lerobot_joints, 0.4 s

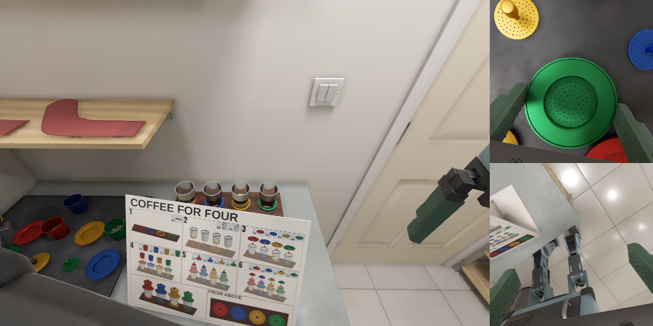R joints 129 50 -77 128 -58 104 -88, 300 -197 414, 0 0 -100, -14 -99 0, 110. L joints 90 87 -118 60 -83 62 124, 207 783 32, -26 15 -96, 51 86 0, 87. Torso joints 487. Base. Head 15 40. Camera 135 22 620, 74 20 -64, 26 -97 0
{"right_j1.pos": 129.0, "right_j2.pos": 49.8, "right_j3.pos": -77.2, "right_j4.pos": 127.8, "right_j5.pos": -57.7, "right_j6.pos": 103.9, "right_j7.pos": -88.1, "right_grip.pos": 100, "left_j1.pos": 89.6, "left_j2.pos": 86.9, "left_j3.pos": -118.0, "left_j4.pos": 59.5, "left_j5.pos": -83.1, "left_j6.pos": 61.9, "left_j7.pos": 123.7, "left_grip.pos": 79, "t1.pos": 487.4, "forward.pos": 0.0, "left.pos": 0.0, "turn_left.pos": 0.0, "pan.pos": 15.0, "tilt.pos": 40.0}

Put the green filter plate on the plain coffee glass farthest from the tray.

{"right_j1.pos": 129.0, "right_j2.pos": 49.8, "right_j3.pos": -77.3, "right_j4.pos": 127.7, "right_j5.pos": -57.7, "right_j6.pos": 103.9, "right_j7.pos": -88.1, "right_grip.pos": 100, "left_j1.pos": 93.0, "left_j2.pos": 90.7, "left_j3.pos": -114.0, "left_j4.pos": 63.3, "left_j5.pos": -88.4, "left_j6.pos": 67.7, "left_j7.pos": 124.6, "left_grip.pos": 70, "t1.pos": 487.5, "forward.pos": -0.2, "left.pos": -0.1, "turn_left.pos": 0.0, "pan.pos": 14.8, "tilt.pos": 40.0}
